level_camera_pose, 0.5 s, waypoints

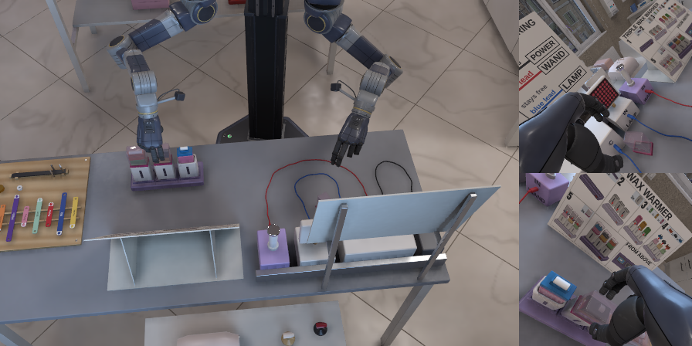R -332 1340 986, -3 99 12, 8 12 -99, 45, tips 15 15 125, 24 75 126, 7 75 126, -10 42 57, -22 41 52. L 238 1299 934, -16 95 -25, 39 29 87, 63, tips 15 -8 125, 24 -86 125, 7 -86 125, -10 -40 66, -21 -39 60. Base. Camera 1520, -1 83 56, 100 1 0
R417835497497599512508512401045t500500500i500500500m500500500r500500500l500500500 L559825484484595475539529587063t500500500i500500500m500500500r500500500l500500500 B500500500

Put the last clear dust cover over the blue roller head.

R415820500502600501502501400057t500496500i500509500m500508500r500499508l500498505 L554839472485596475568528567063
